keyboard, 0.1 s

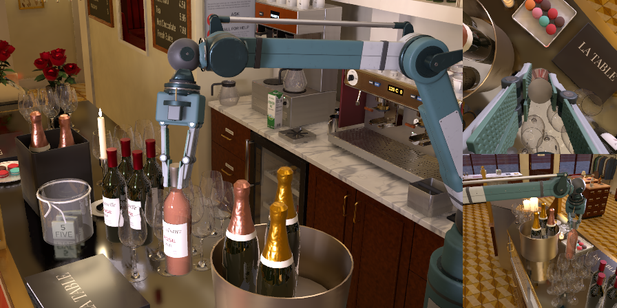R -136 614 1377, -7 94 -33, -98 0 22, 27. Camera 2180, 0 37 93, 100 0 0

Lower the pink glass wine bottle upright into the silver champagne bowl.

> x27
